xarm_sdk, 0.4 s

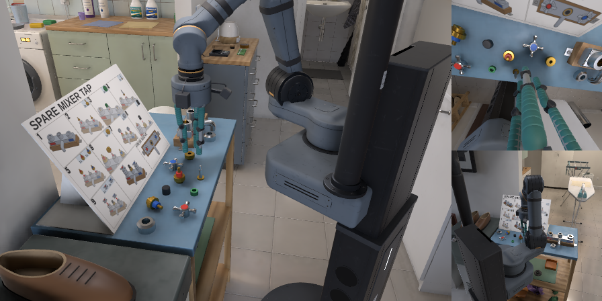R 354 226 86, 1 -1 -100, 100 -5 1, 30. Base. Camera -286 796 563, 58 -64 -50, -73 -68 2
arm.set_servo_cartesian([354.2, 225.6, 85.7, 179.5, 0.4, 87.3])
arm.set_gripper_position(200)
base.move(0.0, 0.0, 0.0)

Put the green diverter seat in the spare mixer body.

arm.set_servo_cartesian([291.5, 287.7, 69.0, 179.9, 0.0, 87.4])
